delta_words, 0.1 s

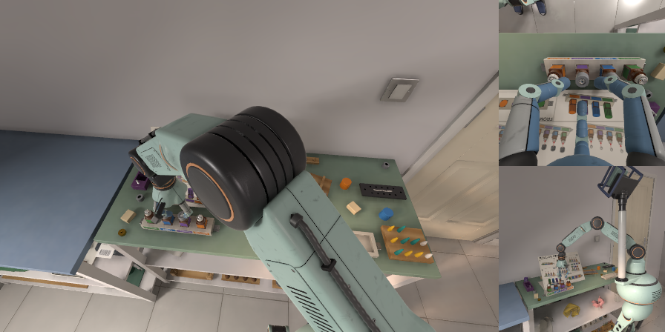R -223 634 325, 0 100 -2, -81 1 59, 43, tips 0 -29 147, 26 15 146, -26 15 147. Base. Camera 1562, 0 78 62, 100 0 0

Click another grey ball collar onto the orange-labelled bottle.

R right 0 close 1t500500500i500500500m500500500 B500496500
